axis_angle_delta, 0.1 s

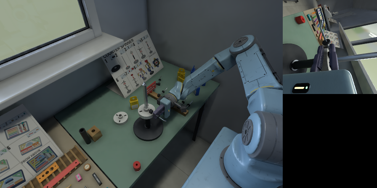R 440 -7 160, 0 100 1, 0 -1 100, 16. Base. Camera 126 354 738, 54 -49 -69, -73 -68 -8

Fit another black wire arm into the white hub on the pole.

position: 0.0 0.0 0.3
